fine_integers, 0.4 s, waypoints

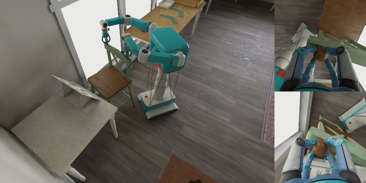R 555 -425 275, 0 0 -100, -11 99 0, 28, tips 0 -20 121, 20 0 122, 0 22 121, -21 0 122. L 409 -101 280, -1 0 -100, 100 -7 -1, 29, tips 0 21 122, 21 0 122, 0 -21 122, -21 0 121. Base. Camera 764 1134 1302, -22 -58 -78, -94 35 1
55513,-42493,27544,-1694,31363,14,2819,0,-2009,12112,2045,0,12163,0,2150,12146,-2056,0,12190,40910,-10118,28042,-22921,-21364,50,2864,0,2117,12180,2138,0,12198,0,-2088,12171,-2063,0,12146,0,0,0

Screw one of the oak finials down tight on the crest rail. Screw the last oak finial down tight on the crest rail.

55435,-42443,27756,10197,29672,-80,1330,0,364,10646,-1458,0,9602,0,-1419,9673,1449,0,9687,40811,-10083,28097,-29556,-10765,118,1368,0,347,11185,-458,0,10701,0,299,10795,322,0,10734,24,0,-1
